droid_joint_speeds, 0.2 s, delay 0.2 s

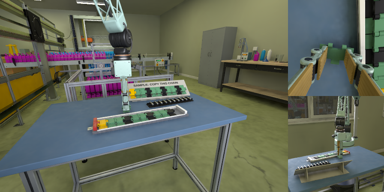R joints 39 29 116 0 34 -117, 545 -419 50, 0 0 -100, -98 21 0, 41. Torso joints 27. Camera -152 -304 324, 91 -29 -31, -31 -95 -3

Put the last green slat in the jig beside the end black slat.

[0.15, 0.02, -0.08, -0.01, 0.07, 1.02, 0.83, 0.000]
